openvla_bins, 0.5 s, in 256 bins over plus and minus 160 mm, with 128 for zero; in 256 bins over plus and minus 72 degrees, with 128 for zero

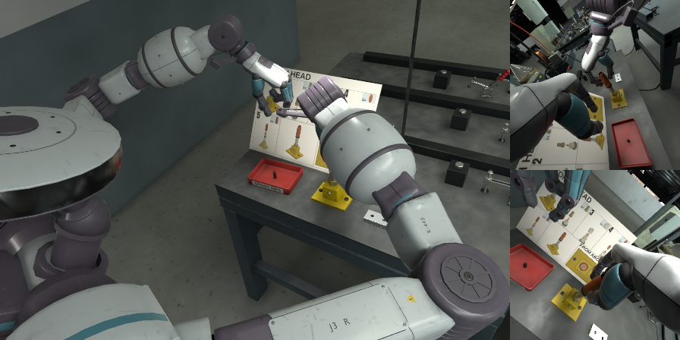R 211 -56 1051, 18 75 63, 41 -64 65, 25, tips 21 36 153, 32 84 155, 5 78 155. L 59 -168 1106, 15 75 64, -94 -9 32, 11, tips 22 -36 153, 23 -81 155, 8 -54 93. Camera 849, -14 -75 -64

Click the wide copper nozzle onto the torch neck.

128 127 127 128 128 128 93 129 122 128 127 131 127 128 135 128 128 128 128 128 128 128 24 128 128 128 128 128 128 128 128 128
